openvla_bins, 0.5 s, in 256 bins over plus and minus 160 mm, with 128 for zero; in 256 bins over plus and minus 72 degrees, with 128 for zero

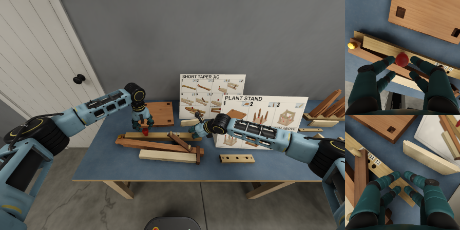R 123 96 689, -37 26 89, 77 -45 45, 5, tips 19 -11 131, 19 10 131, -19 11 131, -19 -11 131. L -155 62 645, 0 70 71, 94 -24 23, 30, tips 18 23 131, 19 -23 131, -19 -23 131, -19 23 131. Base. Head 0 45. Camera 617, 0 -71 -71

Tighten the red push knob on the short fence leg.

128 128 128 128 128 128 12 128 128 128 128 128 128 128 128 128 128 127 127 127 139 139 128 127 129 58 128 125 128 128 130 128 128 130 128 128 126 128 128 128 128 128 128
